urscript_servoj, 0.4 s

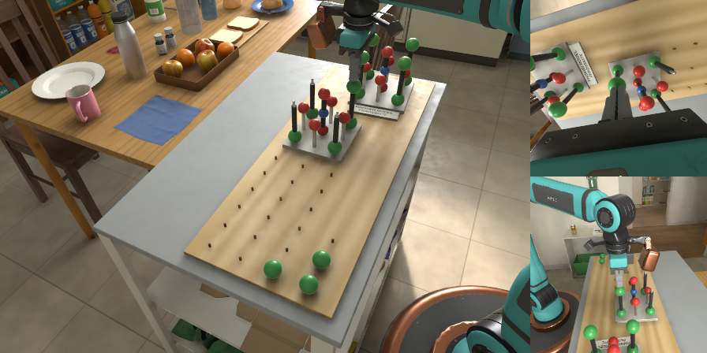R joints 35 -1 101 0 81 -35, 539 -337 184, 0 0 -100, 0 100 0, 1. Camera 288 502 689, 39 -61 -69, -88 -47 -7
servoj([0.6132, -0.0194, 1.7552, -0.0015, 1.4054, -0.6081])
rq_move(252)

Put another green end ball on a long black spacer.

servoj([0.5059, -0.1243, 1.8070, -0.0010, 1.4601, -0.5008])
rq_move(138)
